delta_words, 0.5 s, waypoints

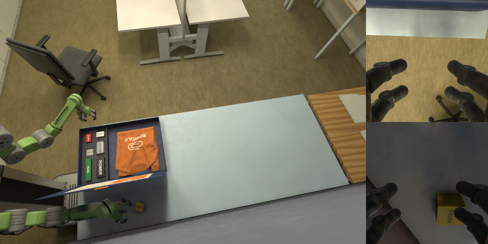R -328 1377 18, 17 98 -4, 19 1 98, 69, tips 18 -42 147, 18 42 146, -18 43 146, -18 -43 147. L -688 1393 678, 0 100 0, -98 0 -19, 47, tips 18 32 147, 18 -32 147, -18 -32 146, -18 31 146. Base. Camera 1459, 2 91 42, 100 -2 0

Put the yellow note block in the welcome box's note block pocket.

R right 54 down 6 away 27 cw 2 tipright 4 close 1t500500500i500500500m500500500r500500500 L left 1 open 1t500499500i500499499m500500500r500500500 B499500500
